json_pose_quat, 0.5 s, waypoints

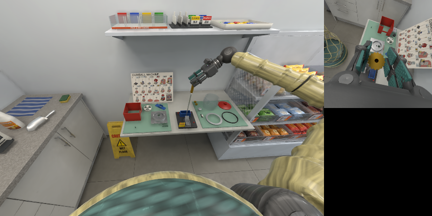R 700 -375 394, 14 72 -68, 98 -19 0, 40. Base. Head -14 44. Camera 130 -21 761, 70 -17 -70, -24 -97 0
{"arm": {"position": [0.700, -0.375, 0.394], "rotation": [0.252, -0.707, -0.585, -0.308], "gripper": 0.040}, "base": [0.000, 0.000, 0.000], "head": [-0.242, 0.768]}

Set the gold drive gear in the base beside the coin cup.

{"arm": {"position": [0.701, -0.374, 0.203], "gripper": 0.028}}
